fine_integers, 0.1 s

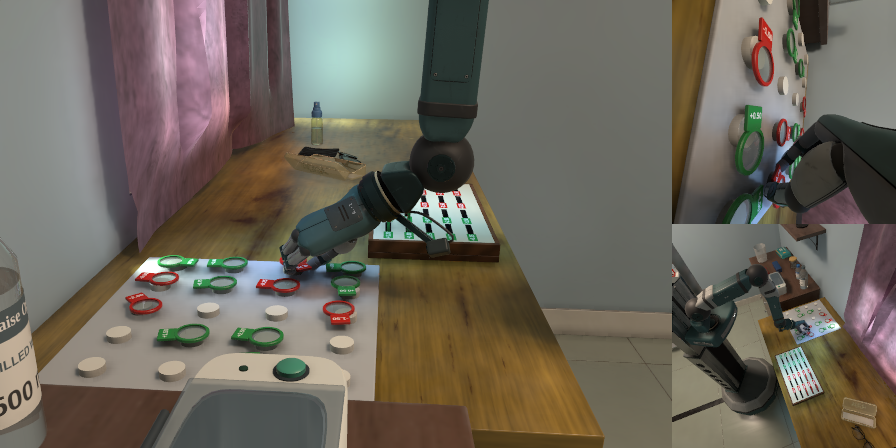R 571 220 23, 64 -25 -72, 39 92 3, 8, tips 15 30 124, 15 62 125, 7 43 71. Base. Camera 85 833 354, 54 -77 -33, -82 -58 0
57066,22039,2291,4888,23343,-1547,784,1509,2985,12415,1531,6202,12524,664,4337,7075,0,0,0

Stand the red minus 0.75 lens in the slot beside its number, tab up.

57046,21479,5252,5339,23469,-1381,0,1597,3924,12151,1638,5340,12282,664,4337,6775,-1,0,0
